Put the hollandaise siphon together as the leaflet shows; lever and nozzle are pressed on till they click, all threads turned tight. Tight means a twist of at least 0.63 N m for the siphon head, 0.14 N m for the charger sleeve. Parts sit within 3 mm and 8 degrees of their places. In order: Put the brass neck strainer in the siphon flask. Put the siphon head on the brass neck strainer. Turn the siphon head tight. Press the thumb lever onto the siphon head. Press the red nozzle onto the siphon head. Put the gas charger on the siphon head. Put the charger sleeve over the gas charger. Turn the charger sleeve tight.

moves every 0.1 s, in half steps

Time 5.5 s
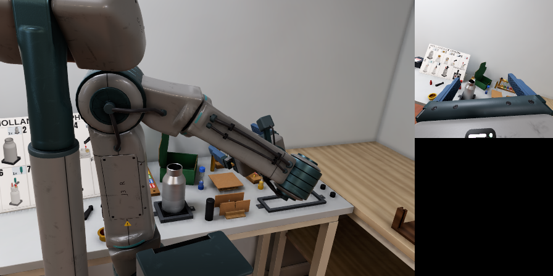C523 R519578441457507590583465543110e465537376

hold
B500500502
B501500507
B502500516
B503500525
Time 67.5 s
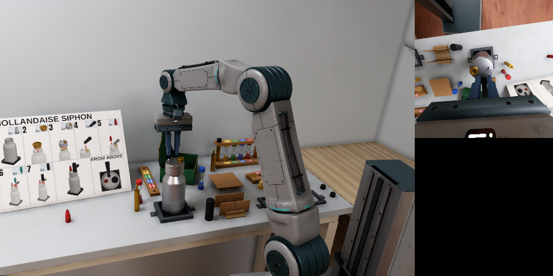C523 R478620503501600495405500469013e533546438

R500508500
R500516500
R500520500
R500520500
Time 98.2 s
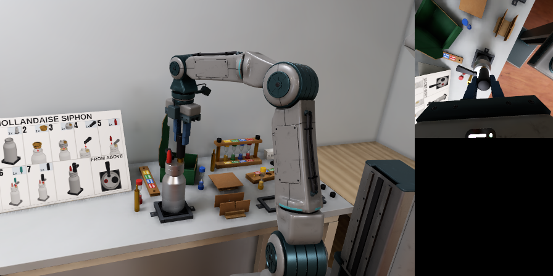C523 R485608500500600500572500431027e547543437

hold
hold
R500500500500500500500
hold
R500502500500490500500
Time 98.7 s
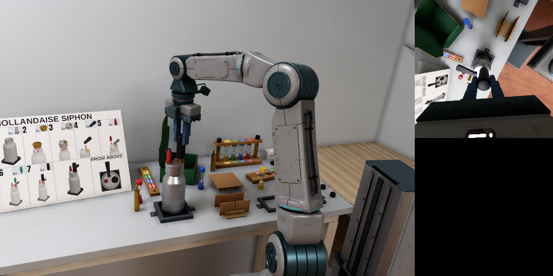C523 R485608500500600500573500432027e547543437

R500508500500470500500
R498512502500454500500
R499512504500450500500e508504515
R498508502500450500500
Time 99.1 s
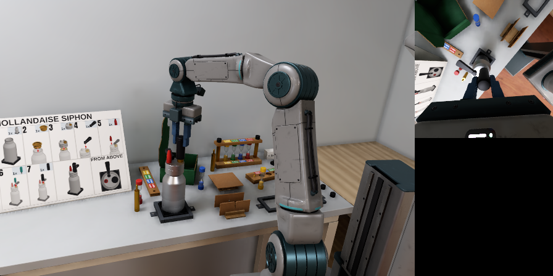C523 R485610500500600500588500453027e547543438

R498504498500450500500
R499502496500448500500
R499500496500448500500
R502500498500448502500
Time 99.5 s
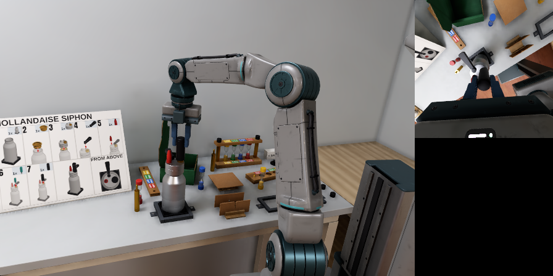C523 R485611500500600500599500487027e549544439

R504500499500450500500
R504500501500450500500
R502500502498450500500
R500500502498448500500
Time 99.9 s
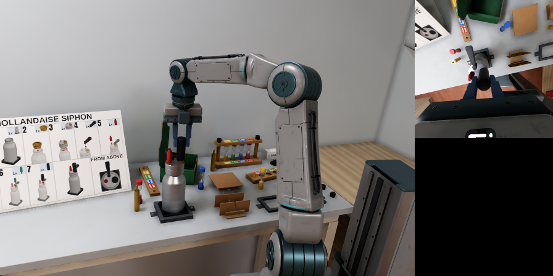C523 R485611500500600500597500523027e550544440

R498500502500448498500e509506517
R498504500500460498500
R500508498500480500500
R500508498
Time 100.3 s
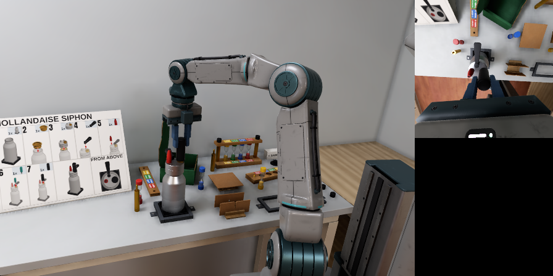C523 R485612500500600500588500548027e551545442

hold
hold
hold
hold
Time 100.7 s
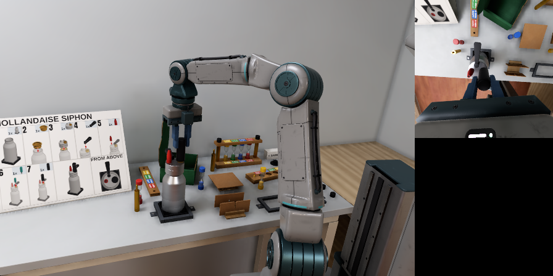C523 R485612500500600500587500548027e551544442

hold
R500504498500546500500
R500504498500594500500
R500504498500620500500
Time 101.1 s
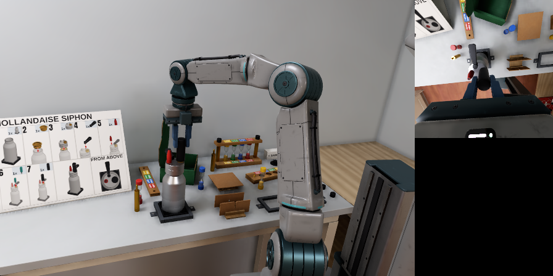C523 R485612500500600500595500531027e550544440

R500504500500622500500
R500504500500622500500
R500504500500624500500
R500504498500624500500
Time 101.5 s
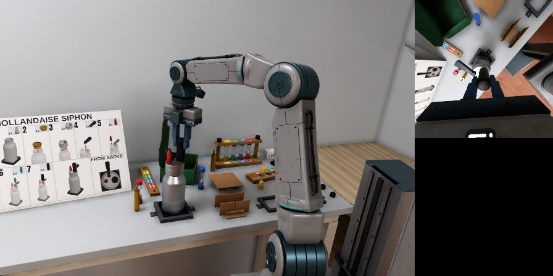C523 R485612500500600500581500442027e547543438

R500504498500624500500e493500493
R500504498500622500500
R500504500500622500500
R498504500500622500500
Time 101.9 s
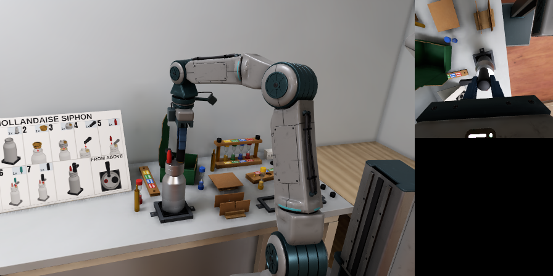C523 R485612500500600500512500401027e545543436

R500504500500624500500
R500504498500624500500
R500504498500624500500
R500504500500622500500
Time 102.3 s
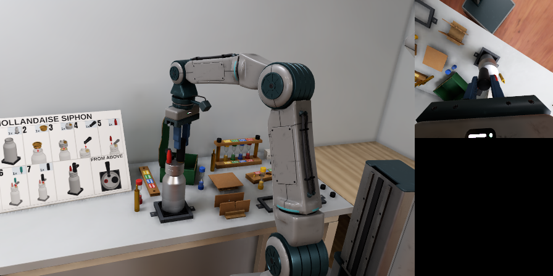C523 R485612500500600500434500425027e543542434

R500504500500622500500
R500504500500622500500e496500499
R500504500500624500500
R500504500500624500500
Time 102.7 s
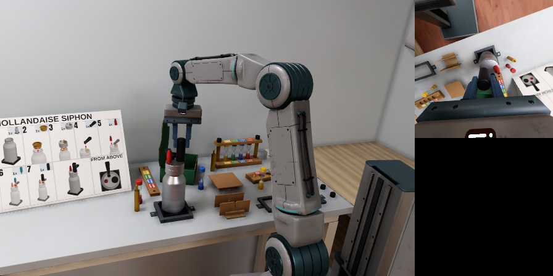C523 R485612500499600500400499499027e542542433

R500504498500624500500
R500504500500622500500
R500504500500622500500
R500504500500624500500
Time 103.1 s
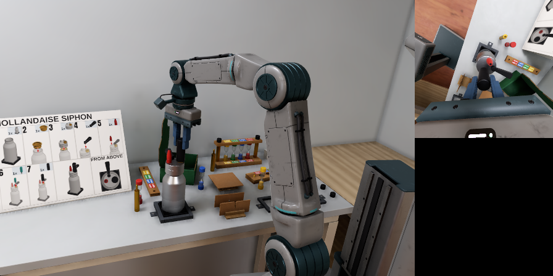C523 R485612500500600500432500573027e540542431

R500504500500624500500
R500504500500624500500e496500499
R500504500500622500500
R500504500500622500500
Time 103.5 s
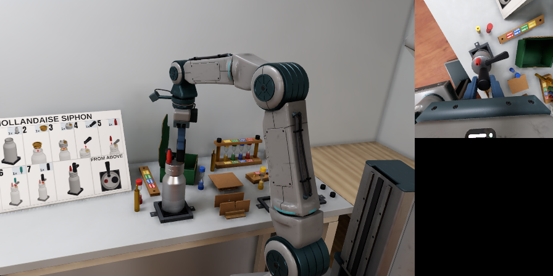C523 R485612500500600500509500600027e539542431

R500504498500616500500
R500504498500578500500
hold
hold
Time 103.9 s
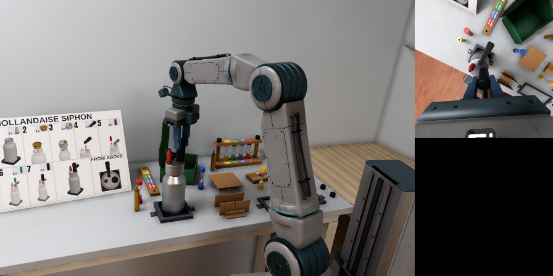C523 R485612500500600500559500580027e538542430

hold
R500500500500500500500
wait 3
R500500500500500500511
hold
hold
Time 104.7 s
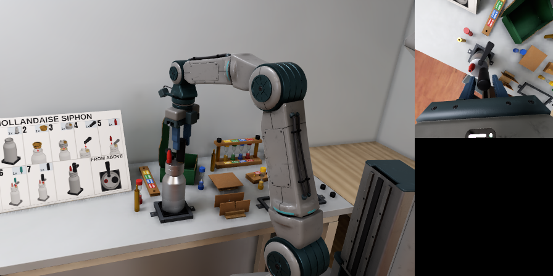C523 R485612500500600500559500581038e538542430

hold
R500500500500484500500
R500502500500442500500
R500504500500402500500
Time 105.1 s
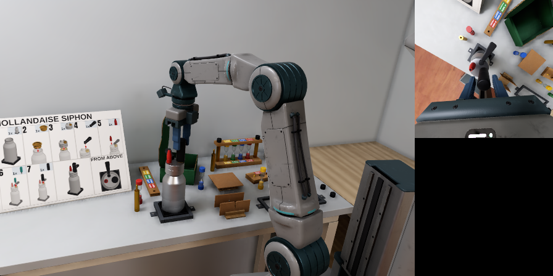C523 R485612500500600500553500585038e538542430

R500504500500384500500
R500502500500380500500
R500500500500380500500
R500500500500380500500
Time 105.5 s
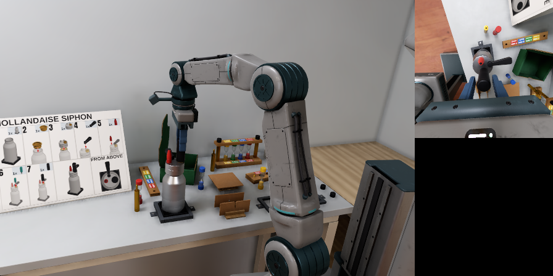C523 R485613500500600500466500594038e539542430

R500500500500380500500e512500510
R500500500500380500500
R502500500500380500500
R500500498500380500500
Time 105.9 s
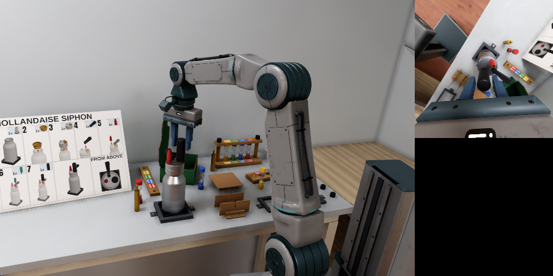C523 R485613500500600500408500538038e541542432

R498500498500380500500
R500500500500380498500
R500500500500378498500
R500498500500378500500
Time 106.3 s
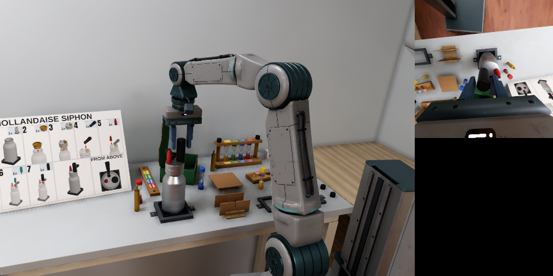C523 R485613500500600500406500466038e542542433

R500498500500380500500e512502510
R500500500500380500500
R500500500500380500500
R500500500500380500500
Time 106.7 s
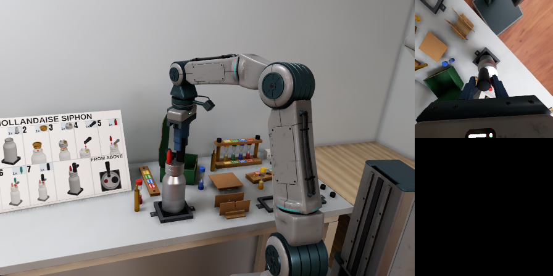C523 R485613500500600500472500404038e544543434

R500500500500380500500
R500502500500380498500
R500500500500380498500e512504514
R500500500500396500500
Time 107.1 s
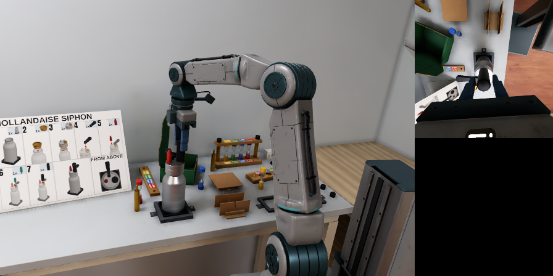C523 R485613500500600500553500415038e545543436

R502500502500440500500
hold
R498500498500498500500
hold
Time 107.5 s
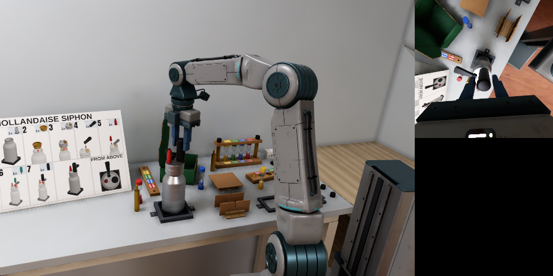C523 R485613500500600500573500432038e546543437

R502498500500500500483
hold
R500500500
hold
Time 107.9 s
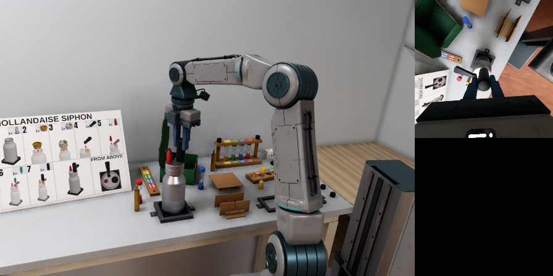C523 R485613500500600500573500432027e547543437

R500500500500504500500
R500500500500538500493
R500500500500582500500
R500500500500612500500
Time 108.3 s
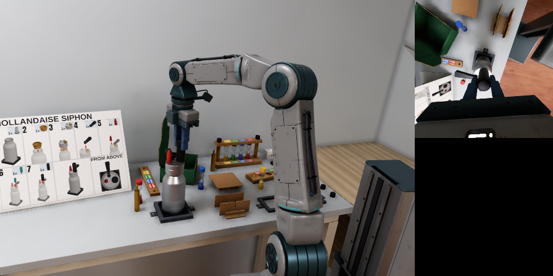C523 R485613500500600500553500415027e546543436

R500500500500620500500
R500500500500620500500
R500500500500620500500
R500500500500620500500
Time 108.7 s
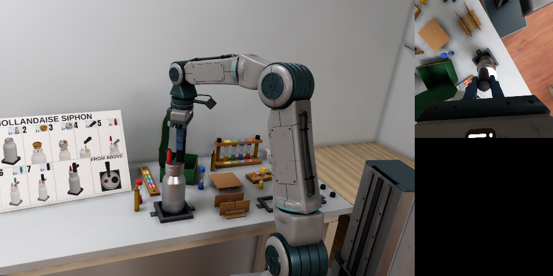C523 R485613500500600500473500404027e543543435

R500500500502620500500e497498494
R500500498502620500500
R500500500500622500500
R500500500500622500500
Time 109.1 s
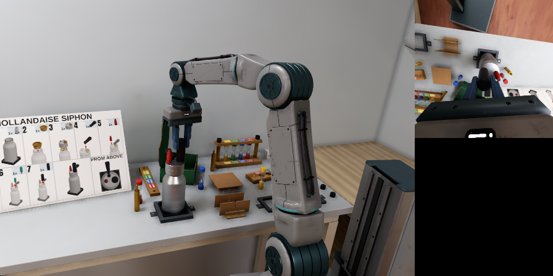C523 R485613500500600500416500446027e542542433

R500500500502620500500
R500500498502620500500
R500500500500620500500
R500500500500620500500
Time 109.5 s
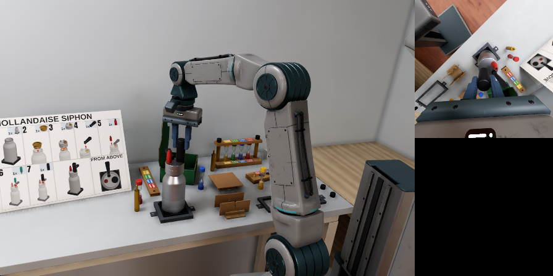C523 R485613500500600500407500537027e540542432

R500500500500620500500
R500500498500620498500e498500498
R500500498500620498500
R500500500500622500500
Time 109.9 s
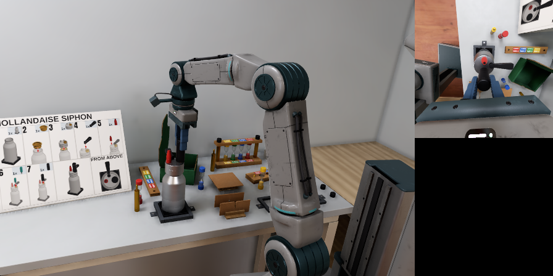C523 R485613500500600500455500589027e540542431

R500500500500622500500
R500500500500620498500
R500500500500616500500
R500500500500582500500
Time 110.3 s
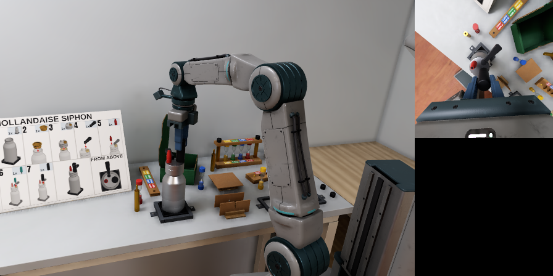C523 R485613500500600500537500593027e538542429

R500500500500538500500
hold
hold
R500500500500500500511
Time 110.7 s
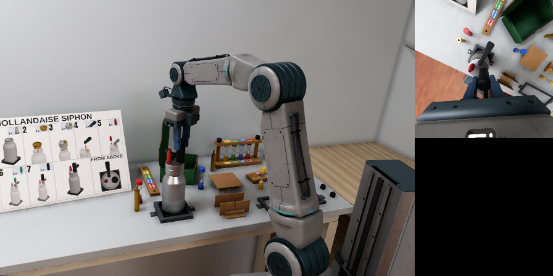C523 R485613500500600500560500580027e538542429

hold
hold
hold
R500500500500498500500
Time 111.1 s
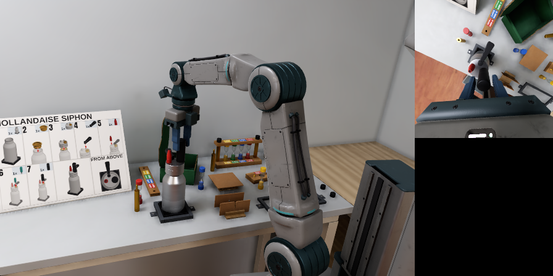C523 R485613500500600500560500580038e538542429

R500500500500462500500
R500500500500418500500
R500500500500388498500e510502511
R500500500500382498500
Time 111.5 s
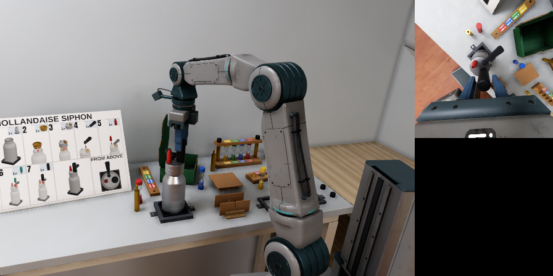C523 R485613500500600500518500598038e538542430

R500500500500380500500
R500500498498380500500
R500500498500380500500
R500500500500380500500
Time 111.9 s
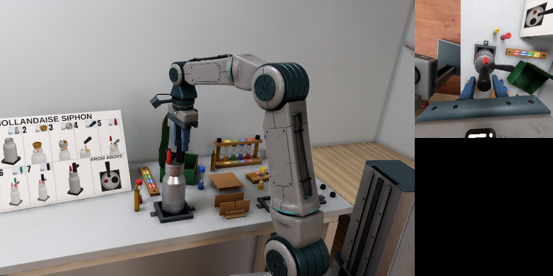C523 R485613500500600500448500585038e540542431

R500500500500378500500
R500500500498378500500
R500500502500380500500e510502511
R500500500500380500500
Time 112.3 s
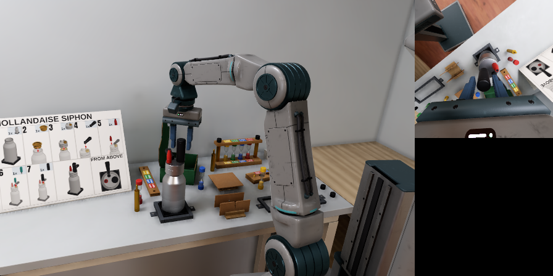C523 R485613500500600500402500517038e541542432

R500498500500380500500
R500500498500380500500
R500500500500380500500
R500500500500380500500
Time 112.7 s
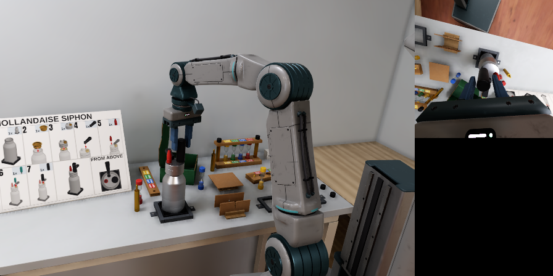C523 R485613500500600500428500431038e543542433

R500500500500380500500e510502513
R500500500500380498500
R502500500500380500500
R500500500500380500500
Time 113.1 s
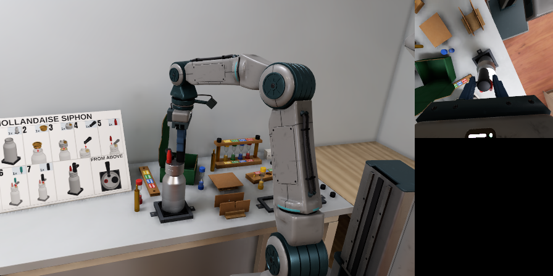C523 R485613500500600500503500400038e544543435

R500500500500380500500
R500500500500382500500e512502512
R500500500500416500500
R500500500500462500500
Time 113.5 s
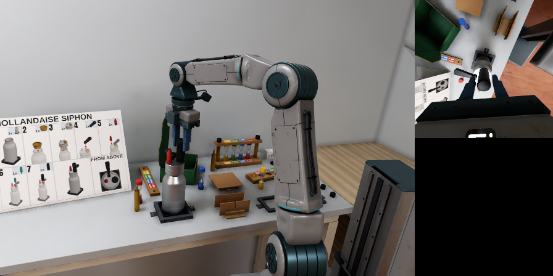C523 R485613500500600500571500429038e547543437

hold
hold
hold
R500500500500500500483
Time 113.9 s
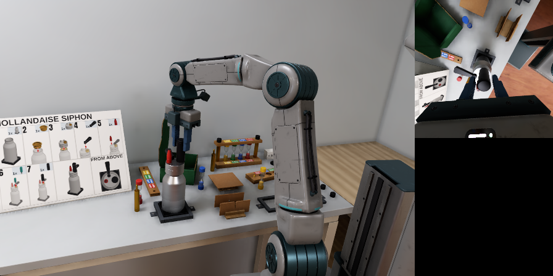C523 R485613500500600500573500432038e547543437

hold
hold
hold
R500500500500518500493
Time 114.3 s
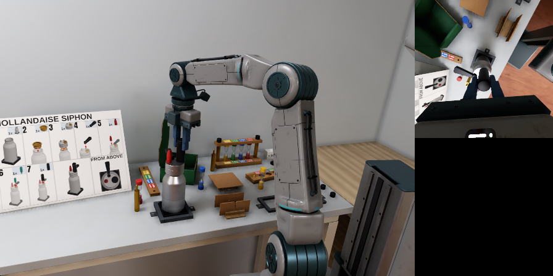C523 R485613500500600500573500431027e547543437

R500500500500560500504
R500500500500600500500
R500500500500618500500
R500500500500620500500
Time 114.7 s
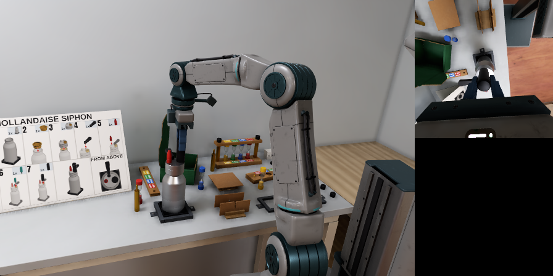C523 R485613500500600500514500401027e545543435

R500500500500620500500
R500500500500620500500
R500500500500620500500
R500500500500620500500e497500496
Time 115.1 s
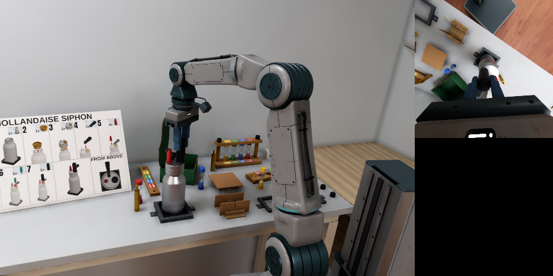C523 R485613500500600500445500417027e543542434

R500500500500620500500
R500500500500620500500
R500500498500620500500
R500500498500620500500
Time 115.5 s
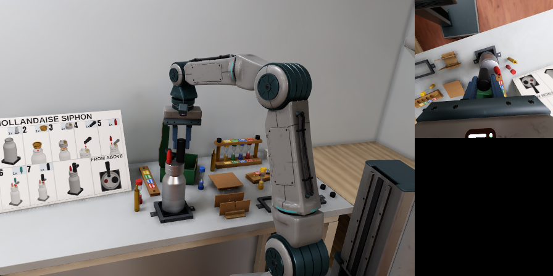C523 R485613500500600500401500485027e542542433

R500500498500622500500
R500500500500622500500
R500500500500620500500
R500500500500620500500e498498498
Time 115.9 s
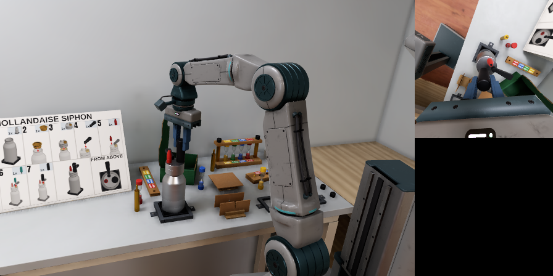C523 R485613500500600500423500564027e540542431

R500500500500620500500
R500500500500620500500
R500500500500620500500
R500500500500620500500
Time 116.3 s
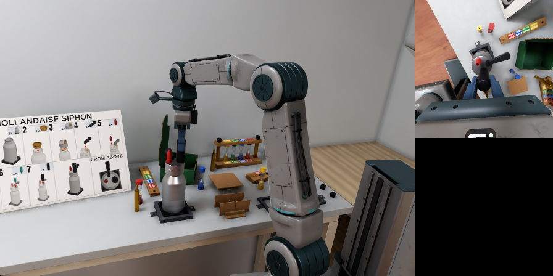C523 R485613500500600500506500600027e539542430

R500500500500622500500
R498500500500604500500
R498500500500560500500
hold
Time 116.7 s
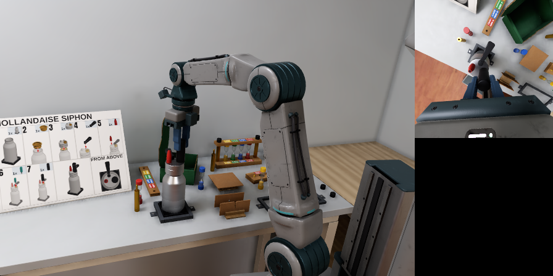C523 R485613500500600500560500580027e537542429

R500500500500502500500
hold
R500500500500500500511
hold
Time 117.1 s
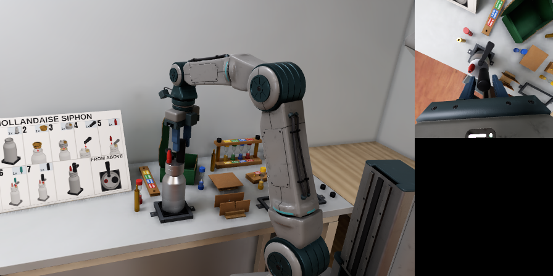C523 R485613500500600500560500580038e537542429

R500500500500498500500
R500500500500464500500
R500500500500418500500
R500500500500388500500e511502508
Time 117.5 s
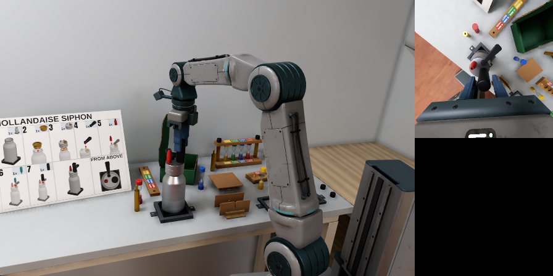C523 R485613500500600500528500596038e538542430

R500500500500380500500
R502498500500380500500
R500498498500380500500
R500500498500380500500
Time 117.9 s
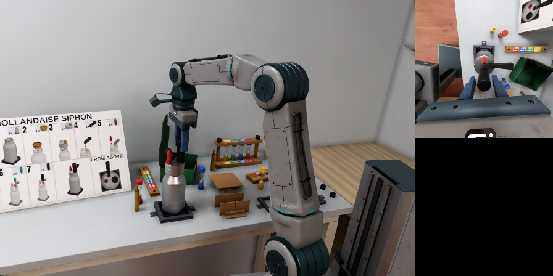C523 R485613500500600500448500585038e539542431

R500500500500380500500
R500500500500380500500
R500500500500380500500e510500511
R500500500500378500500
